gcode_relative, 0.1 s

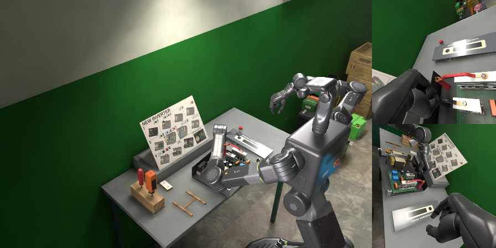R 366 -299 273, 0 0 -100, 71 71 0, 7, tips 15 31 124, 15 62 125, 6 43 74, -10 40 66, -21 39 60. L 503 10 108, -1 -1 -100, -62 78 0, 0, tips 14 -39 122, 19 -42 119, 7 -45 63, -10 -43 56, -22 -42 51. Base. Camera -476 1252 1375, 59 -57 -57, -70 -71 -1

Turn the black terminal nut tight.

T1 G91 G1 X0.0 Y-0.3 Z-0.1 A0.0 B0.0 C0.0 S7.2
T2 M100 (thumb) -3.0 22.1 9.0
T2 M100 (index) -3.0 -18.9 9.0
T2 M100 (middle) 0.0 1.0 2.0
T2 M100 (little) 0.0 1.0 0.0
